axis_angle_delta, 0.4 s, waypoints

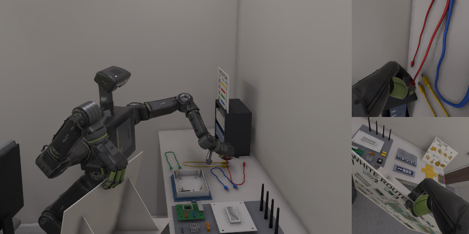R 321 -591 374, -27 1 -96, 96 0 -27, 0, tips 15 36 124, 20 49 125, 5 48 123, -12 46 121, -28 48 109. L 538 361 47, -9 70 -71, -99 -13 -1, 1, tips 15 -36 124, 16 -60 125, 7 -45 63, -10 -43 56, -22 -42 51. Base. Camera 789 -1472 905, -27 91 -32, 96 28 -2

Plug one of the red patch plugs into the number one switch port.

right position: -0.1 0.0 0.0; rotation: -0.84 0.17 -0.51 0.5; thumb: -0.2 2.4 -1.1; index: -0.1 -1.8 -0.9; middle: 0.0 -0.3 -0.2; ring: 0.0 -0.2 -0.2; little: 0.0 0.0 0.0
left position: -5.4 7.8 1.0; rotation: -0.04 -0.04 -1.00 16.6; gripper: 0.0; thumb: 0.3 -2.0 -0.8; index: 0.4 2.0 -0.8; middle: 0.0 0.0 0.0; ring: 0.0 0.0 0.0; little: 0.1 0.1 0.1
base: 0.0 0.0 0.0
